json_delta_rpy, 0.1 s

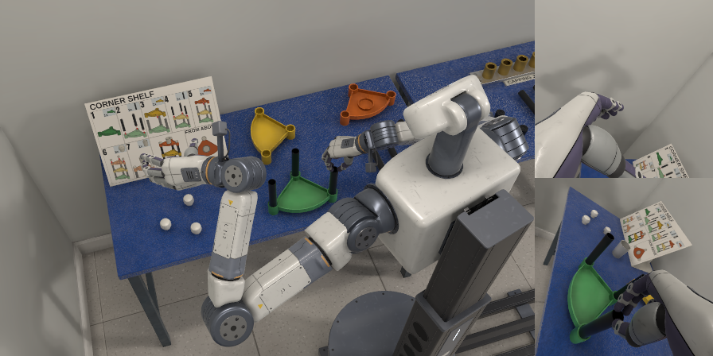R 410 4 177, 13 5 -99, 70 71 12, 10, tips 15 34 124, 23 58 125, 6 60 125, -10 40 66, -21 39 60. L 391 500 617, 89 -9 -44, -11 -99 -3, 96, tips 15 12 123, 21 -106 124, 4 -106 125, -13 -107 122, -28 -104 102. Base. Camera -433 703 1632, 51 -28 -81, -52 -86 -3

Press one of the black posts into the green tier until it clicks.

{"right": {"position": {"x": 0.5, "y": 1.8, "z": 11.0}, "grip": 0.21}}
